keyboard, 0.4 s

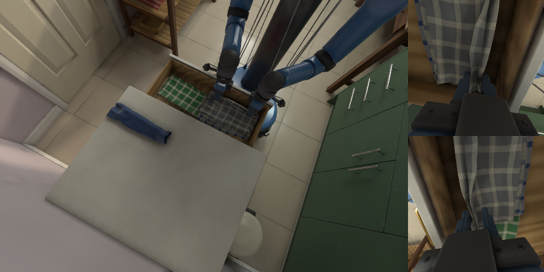R 134 796 455, -4 99 -11, -36 -12 -92, 27. L 292 802 378, -7 99 -10, 52 12 85, 27. Base. Camera 1521, 8 95 30, 100 -8 0

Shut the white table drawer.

R> d2 r17 w4 k1 e1 z4 L> d3 r16 w4 k1 z4
